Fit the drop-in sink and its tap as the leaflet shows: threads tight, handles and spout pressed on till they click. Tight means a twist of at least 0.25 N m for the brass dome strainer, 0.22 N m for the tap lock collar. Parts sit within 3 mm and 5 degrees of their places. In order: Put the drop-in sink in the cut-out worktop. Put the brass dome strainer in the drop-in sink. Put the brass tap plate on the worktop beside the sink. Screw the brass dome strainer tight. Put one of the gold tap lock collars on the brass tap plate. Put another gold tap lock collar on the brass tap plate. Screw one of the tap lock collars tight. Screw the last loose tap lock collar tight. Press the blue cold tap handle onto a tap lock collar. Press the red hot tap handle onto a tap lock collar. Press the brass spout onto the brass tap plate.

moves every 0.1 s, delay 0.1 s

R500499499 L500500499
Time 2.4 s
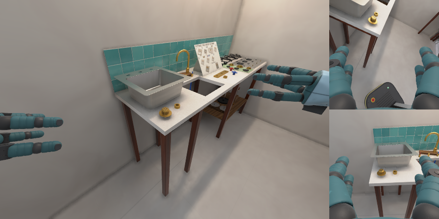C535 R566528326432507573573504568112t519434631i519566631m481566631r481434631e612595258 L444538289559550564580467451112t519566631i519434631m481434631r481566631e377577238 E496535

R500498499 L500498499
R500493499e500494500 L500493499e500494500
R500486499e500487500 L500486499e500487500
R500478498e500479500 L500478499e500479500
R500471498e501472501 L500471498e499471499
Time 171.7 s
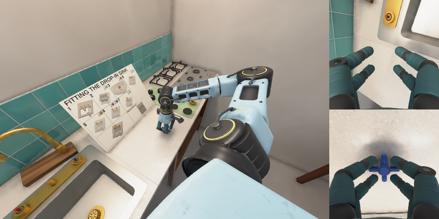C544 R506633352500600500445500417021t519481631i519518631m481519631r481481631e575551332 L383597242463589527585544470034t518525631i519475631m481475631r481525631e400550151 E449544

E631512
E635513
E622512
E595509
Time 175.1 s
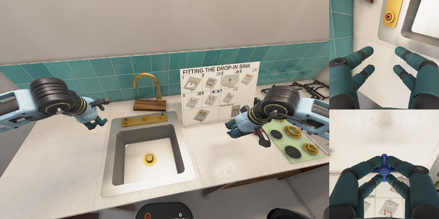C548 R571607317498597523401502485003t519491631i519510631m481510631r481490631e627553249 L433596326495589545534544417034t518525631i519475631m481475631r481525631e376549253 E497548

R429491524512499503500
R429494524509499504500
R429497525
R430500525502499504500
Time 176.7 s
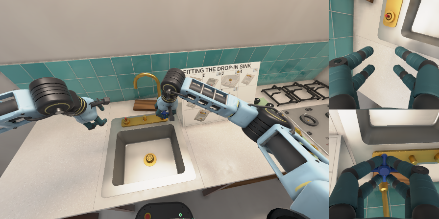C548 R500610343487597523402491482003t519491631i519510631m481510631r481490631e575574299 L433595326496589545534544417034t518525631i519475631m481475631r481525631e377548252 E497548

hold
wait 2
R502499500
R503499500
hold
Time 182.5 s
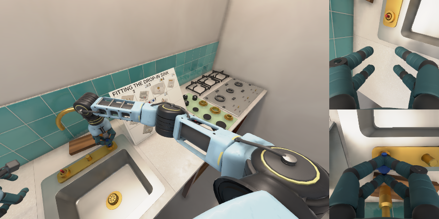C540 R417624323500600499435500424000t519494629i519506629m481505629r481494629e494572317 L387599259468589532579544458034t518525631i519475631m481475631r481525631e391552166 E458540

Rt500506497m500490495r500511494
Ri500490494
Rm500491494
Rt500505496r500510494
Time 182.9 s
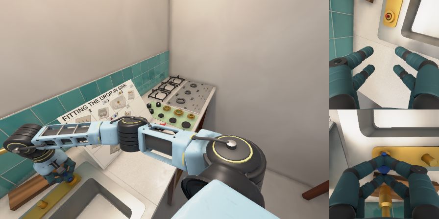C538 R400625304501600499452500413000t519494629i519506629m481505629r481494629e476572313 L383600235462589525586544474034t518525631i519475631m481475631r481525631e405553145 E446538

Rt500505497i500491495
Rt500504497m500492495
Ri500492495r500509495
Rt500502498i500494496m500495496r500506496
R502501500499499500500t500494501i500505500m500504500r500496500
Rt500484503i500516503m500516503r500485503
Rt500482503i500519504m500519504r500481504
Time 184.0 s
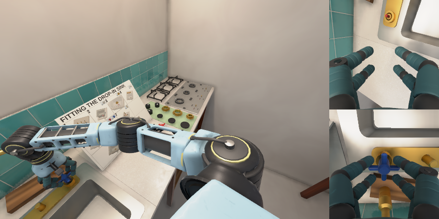C537 R400626304501600499453499412031t519476631i519524631m481523631r481476631e476573313 L383600234462589525586544475034t518525631i519475631m481475631r481525631e406553144 E446538

R508467505501500502500i500499500m500499500
R519458512503500504500t500501500r500502500
R533455522505501507500t500501500i500499500m500499500
R545459531507500509500i500499500m500499500
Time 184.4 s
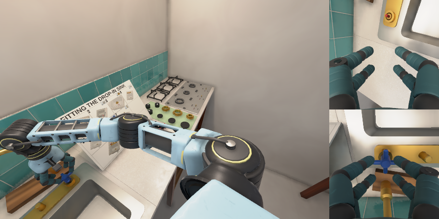C537 R402618305499600500453499412030t519477631i519523631m481523631r481477631e478570317 L383600235462589525586544475034t518525631i519475631m481475631r481525631e406553144 E446538

R553463536509500510500t500501500i500499500m500499500
R557467538509500511500t500502500i500498500m500498500r500501500
R559469538510500511500
R559470539509500511500i500499500
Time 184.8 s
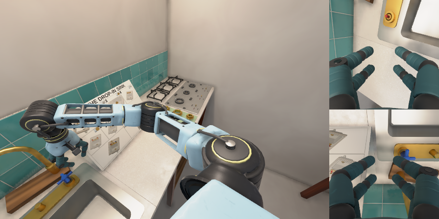C537 R415605315488599509452502412028t519478631i519522631m481522631r481478631e493570332 L383600234462589525586544475034t518525631i519475631m481475631r481525631e406553144 E446538

R559473540509501510500
R560476541509501509500
R561481541509501507500
R562486542508500505500
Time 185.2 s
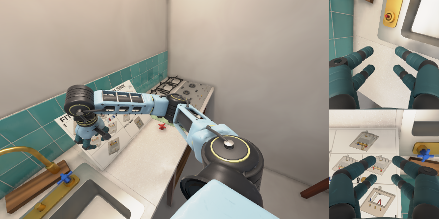C537 R433596328475595518452504413025t519479631i519521631m481521631r481479631e515568343 L383600234462589525586544475034t518525631i519475631m481475631r481525631e406553144 E446538

R562492542508500503500
R562499543507501501500
R562505542506501499500
R561510542505502498500
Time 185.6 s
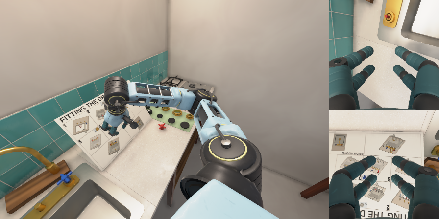C537 R454593344470591527451510414025t519479631i519521631m481521631r481479631e545563344 L383600234462589525586544475034t518525631i519475631m481475631r481525631e405553144 E446538

R560515541505502496500
R558520540504502494500
R557524540504501493500
R556526539503502492500
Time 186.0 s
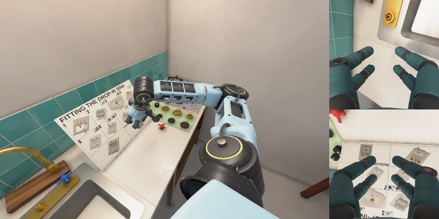C537 R470597356473591532450515415025t519479631i519521631m481521631r481479631e561557340 L383600234462589525586544475034t518525631i519475631m481475631r481525631e405553144 E446538

R555527539503502492500
R555527538503502491500
R550524535503502492500
R542520529503501493500
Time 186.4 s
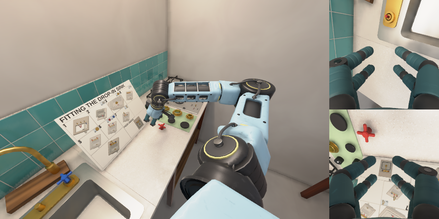C537 R490607370483592535450523416025t519479631i519521631m481521631r481479631e574548331 L383600235462589525586544475034t518525631i519475631m481475631r481525631e405553144 E446538

R530514520502501495500
R518508511
hold
hold
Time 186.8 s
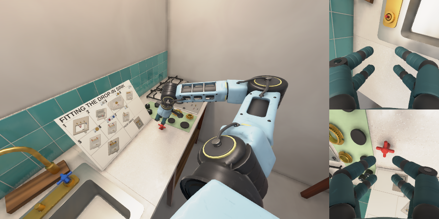C537 R499612377488592537451527417025t519479631i519521631m481521631r481479631e576545329 L383600235462589525586544475034t518525631i519475631m481475631r481525631e405553144 E446538

hold
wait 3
R499499498
R499499497
hold
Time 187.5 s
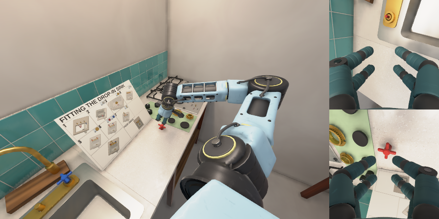C537 R499612377488592537451527418025t519479631i519521631m481521631r481479631e576545329 L383600235462589525586544475034t518525631i519475631m481475631r481525631e405553144 E446538

hold
hold
hold
R499504503496501499500t500502499i500496499m500497499r500504499
R498508507492503498500t500505499i500491498m500492498r500509498
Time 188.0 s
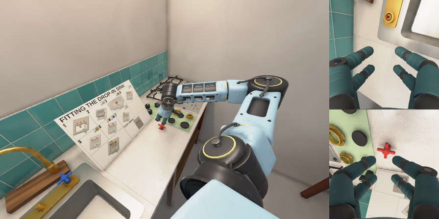C537 R499612377488592537451527417025t519479631i519521631m481521631r481479631e576545329 L383600235462589525586544475034t518525631i519475631m481475631r481525631e405553144 E446538

R496515512486505497500t500502500i500497499m500497500r500504499
R494519516482506496500t500505499i500492498m500492498r500508498
R493524518479506495500t500498501i500503501m500503501r500497501
R493527518478506495500m500503501r500496501
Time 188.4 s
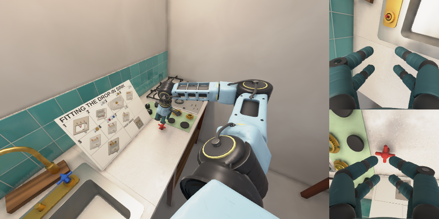C537 R498618381494598520446514417014t519484630i519514629m481514629r481486630e568553335 L383600235462589525586544475034t518525631i519475631m481475631r481525631e405553144 E446538

R493532515481506495500
R495537511485505496500i500503501
R497537506490503497500e476518509
R499534502e484513505
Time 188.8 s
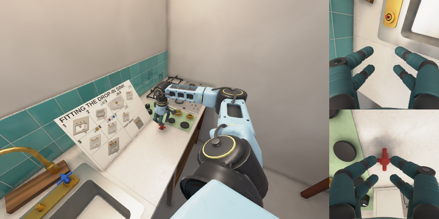C538 R496628385499600502442502418021t519481631i519518631m481518631r481481631e560561339 L383600234462589525586544475034t518525631i519475631m481475631r481525631e405553144 E446538

R500522500e492507502
R501512499e496504501
hold
hold
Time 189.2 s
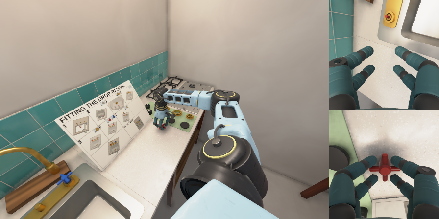C537 R496635385500600499442500419022t519481631i519519631m481518631r481481631e556564341 L383600234462589525586544475034t518525631i519475631m481475631r481525631e405553144 E446538

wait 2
R500499498501500501500t500505500i500495500m500496500r500504500
R500498497
Rt500505500i500495500m500496500r500504500
Rt499505500i500495500m500496500r500504500
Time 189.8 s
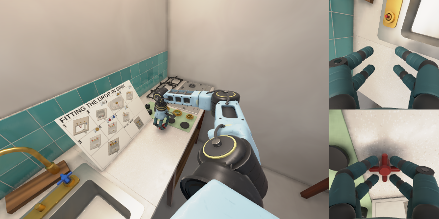C538 R496635385500600500442500419014t519485631i519515631m481516631r481484631e557564341 L383600234462589525586544475034t518525631i519475631m481475631r481525631e405553144 E446538

Rt499505500i500495500m500496500r500504500
Rt500505500i500495500m500496500r500504500
Ri500495500m500496500r500504500
Rt500499500i500500499m500496501r500504501
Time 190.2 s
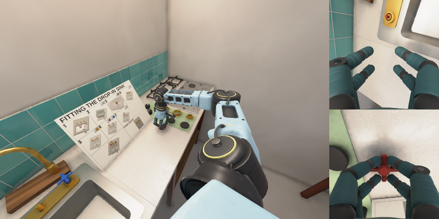C537 R496635385499600500442500419006t519489632i519512632m481512631r481488631e557564341 L383600234462589525586544475034t518525631i519475631m481475631r481525631e405553144 E446538

Rt500502499i500498499m500500501r500500501
Rt500505498i500493497m500496498r500504498
Rt500509496i500488495m500491495r500509495
R501498499t500510496i500485494m500487494r500513494
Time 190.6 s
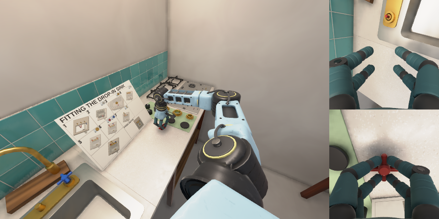C537 R496635385499600500442500419006t519489631i519511631m481511632r481489632e557564341 L383600234462589525586544475034t518525631i519475631m481475631r481525631e405553144 E446538

R501488499
R500474499m500489495r500511495
R497457498501501500500
R491444496502504501500
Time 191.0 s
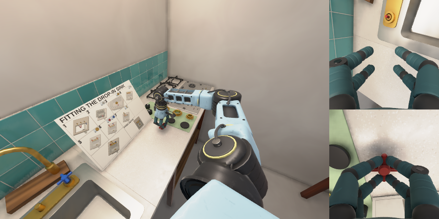C538 R496631385499600500442500419003t519491631i519510631m481510631r481490630e558562340 L383600234462589525586544475034t518525631i519475631m481475631r481525631e405553144 E446538

R478442493504509504500
R465446491506514506500
R454454488507518508500
R448460487508520509500
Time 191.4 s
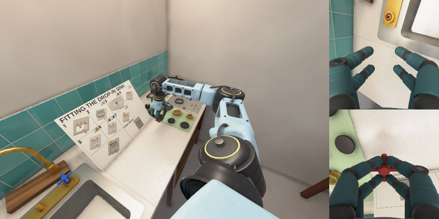C537 R488613383496600505434501425003t519491631i519510631m481510631r481490630e556561341 L383600234462589525586544475034t518525631i519475631m481475631r481525631e405553144 E446538

R446463487508520510500
R448465487508520510500
R455470488507517508500
R464476490506514507500
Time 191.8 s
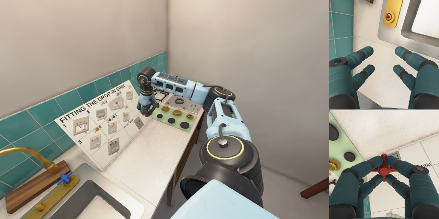C537 R471602380488598516419500441003t519491631i519510631m481510631r481490630e547563344 L383600234462589525586544475034t518525631i519475631m481475631r481525631e405553144 E446538

R477485493
hold
R497496498501502501500
hold
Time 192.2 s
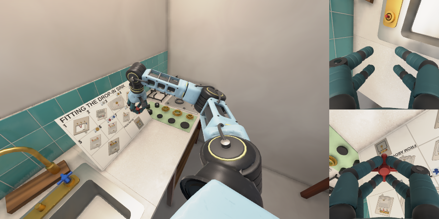C537 R464597378486597521414498449003t519491631i519510631m481510631r481490630e543563345 L383600234462589525586544475034t518525631i519475631m481475631r481525631e405553144 E446538

R501499499
hold
B495499500
B483498500
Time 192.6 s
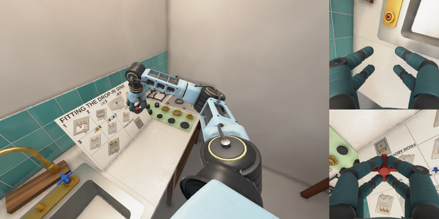C538 R464597378486597522413498450003t519491631i519510631m481510631r481490630e543563345 L383600234462589525586544475034t518525631i519475631m481475631r481525631e405553144 E446538

B468496500
B457495500
B456494500
B465496500
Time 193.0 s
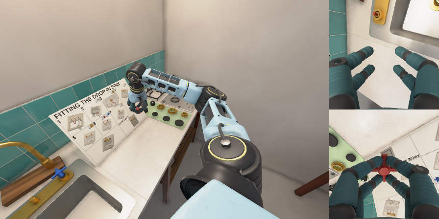C537 R464596378485596522413498450003t519491631i519510631m481510631r481490630e543563345 L383599234461589525586544475034t518525631i519475631m481475631r481525631e405553144 E446538

B482498500
B496504505
B502514515
B502527529
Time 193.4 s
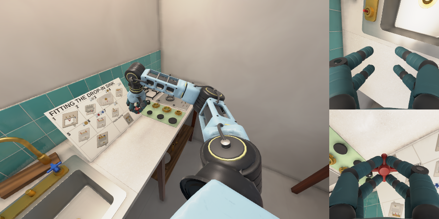C538 R463598378485597521413498450003t519491631i519510631m481510631r481490630e541563343 L382600234462589524586544475034t518525631i519475631m481475631r481525631e404553143 E446538

B500538542
B498548553
B497555561
B497561567
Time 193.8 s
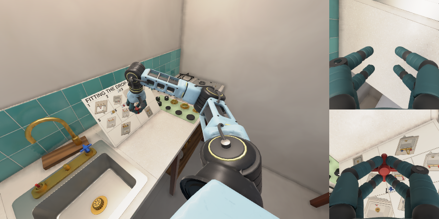C538 R463597377485597522413498450003t519491631i519510631m481510631r481490630e547563346 L383600233462589525586544475034t518525631i519475631m481475631r481525631e405553147 E446538

B497563571
B497564572
B498562570
B498558565
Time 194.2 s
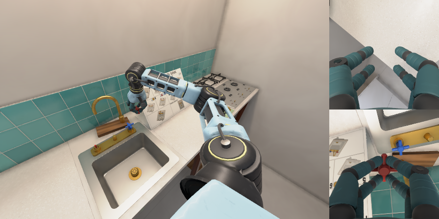C538 R464597378486597521413498450003t519491631i519510631m481510631r481490630e544563344 L383600234462589525586544475034t518525631i519475631m481475631r481525631e406553144 E446538

Rt500508497m500488494r500511495 B498552558
B498543549
B499533537
B500521524
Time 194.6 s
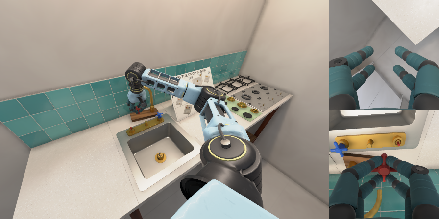C537 R464597378486597522413499450003t519491631i519510631m481509630r481490630e547563347 L383600235462589525586544475034t518525631i519475631m481475631r481525631e406553148 E446538

B500510511
hold
hold
hold
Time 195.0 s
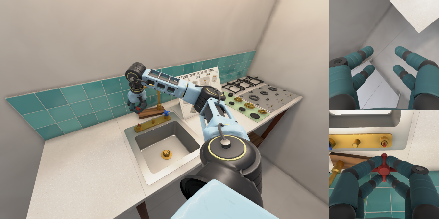C537 R464597378486597522413498450003t519491631i519510631m481509630r481490630e543563345 L383600235462589525586544475034t518525631i519475631m481475631r481525631e405553144 E446538

hold
hold
hold
hold
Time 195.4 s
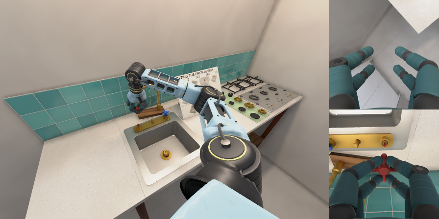C537 R464597378486597522413498450003t519491631i519510631m481509630r481490630e543563345 L383600234462589525586544475034t518525631i519475631m481475631r481525631e405553144 E446538

hold
R501509499
R500519497
R499533496
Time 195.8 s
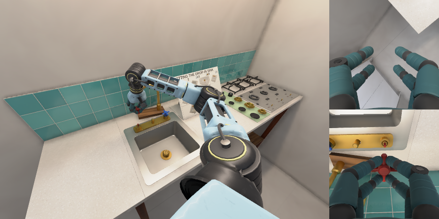C537 R464599378486597521413498450003t519491631i519510631m481509630r481490630e543564345 L383600234462589525586544475034t518525631i519475631m481475631r481525631e405553144 E446538

R499540496
R499541496
R499534496
R500522497
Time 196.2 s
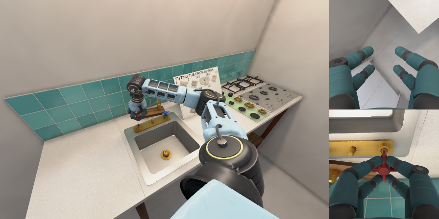C537 R463610377486597522413498450003t519491631i519510631m481509630r481490630e544566344 L383600234462589525586544475034t518525631i519475631m481475631r481525631e405553144 E446538

hold
hold
hold
hold
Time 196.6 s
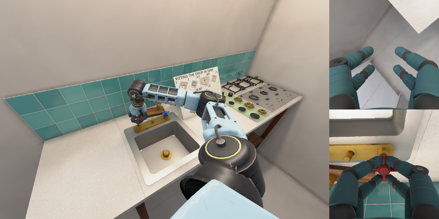C537 R463615377486597522413498450003t519491631i519510631m481509630r481490630e544567344 L383600234462589525586544475034t518525631i519475631m481475631r481525631e405553144 E446538

R498500503497499498500
R496500507494499496500
R493502512489499493500
R492504515486499491500
R491507515486499491500
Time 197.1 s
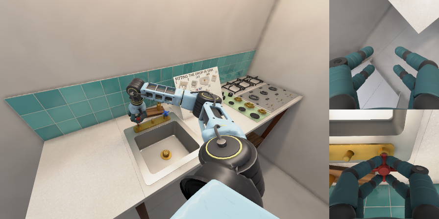C537 R462615379489598516414499449003t519491631i519510631m481509630r481490630e540568344 L383600234462589525586544475034t518525631i519475631m481475631r481525631e405553144 E446538

R492510512488499492500
R494513508491499494500
R498516504
R500516502
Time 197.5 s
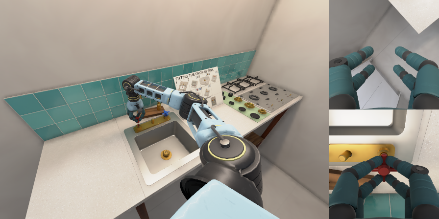C538 R459619383499600500414499449003t519491631i519510631m481509630r481490630e526570344 L383600234462589525586544475034t518525631i519475631m481475631r481525631e406553144 E446538

R501516500
hold
R500506499
R500502499500500500500
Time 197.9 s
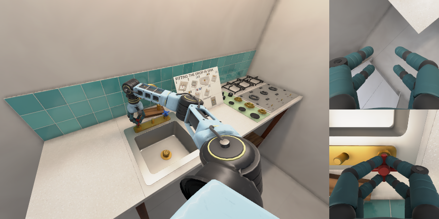C538 R459624383500600499414499448003t519491631i519510631m481509630r481490630e525571344 L383600234462589525586544475034t518525631i519475631m481475631r481525631e405553144 E446538

hold
hold
hold
R501504499t500513494i500480490m500482490r500519490
R501509499t500517491i500473484m500475485r500526484
